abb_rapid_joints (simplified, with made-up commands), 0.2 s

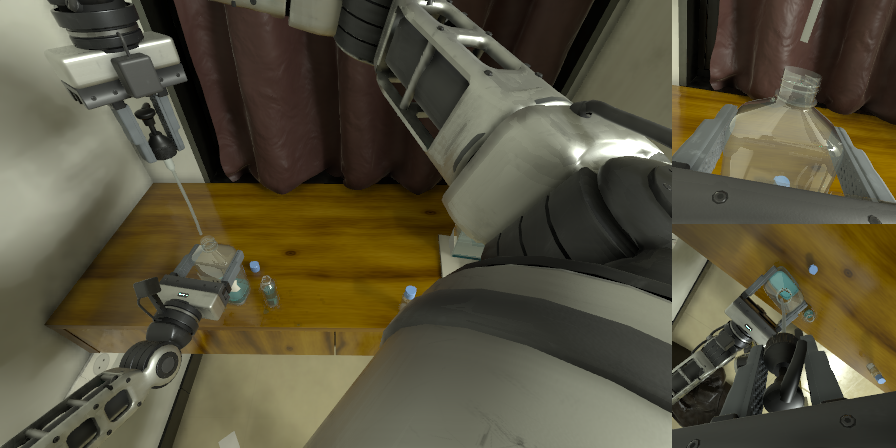R joints 105 31 -88 80 -78 102 -133, 501 -158 1140, 0 0 -100, 5 -100 0, 30. L joints 52 7 -98 65 80 27 161, 507 -165 896, 53 -85 0, -85 -53 0, 79. Torso joints 462. Base. Head -48 45. Camera 94 -60 1337, 47 -52 -71, -74 -67 0
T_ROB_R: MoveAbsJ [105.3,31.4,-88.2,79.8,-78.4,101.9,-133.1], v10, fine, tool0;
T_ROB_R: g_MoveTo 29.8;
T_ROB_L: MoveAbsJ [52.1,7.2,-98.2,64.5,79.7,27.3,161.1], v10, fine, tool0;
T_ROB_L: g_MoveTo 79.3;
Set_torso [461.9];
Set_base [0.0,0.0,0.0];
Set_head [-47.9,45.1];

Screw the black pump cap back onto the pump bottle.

T_ROB_R: MoveAbsJ [102.4,32.5,-89.2,82.3,-80.4,98.8,-132.3], v200, fine, tool0;
T_ROB_R: g_MoveTo 19.9;
T_ROB_L: MoveAbsJ [52.1,7.2,-98.2,64.6,79.7,27.3,161.0], v10, fine, tool0;
T_ROB_L: g_MoveTo 73.1;
Set_base [-0.3,0.0,0.0];
